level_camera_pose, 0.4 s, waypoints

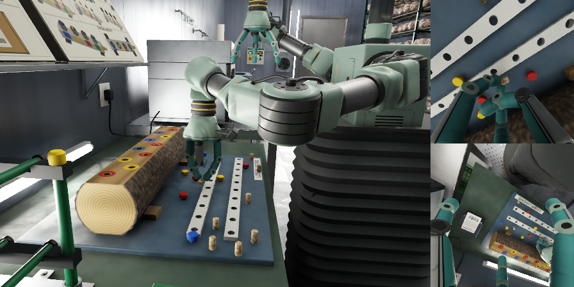R 135 -7 1073, 0 100 0, -10 0 -100, 142, tips 0 -82 147, 71 41 147, -71 41 147. L -28 274 714, -2 100 -7, -17 -7 -98, 15, tips 0 -24 109, 10 -5 148, -9 -7 147. Base. Camera 331, 1 26 97, 100 -2 0
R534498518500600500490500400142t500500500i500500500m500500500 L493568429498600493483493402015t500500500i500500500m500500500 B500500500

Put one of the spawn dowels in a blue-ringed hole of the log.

L496567423500600493489493401000i494501498m506501498
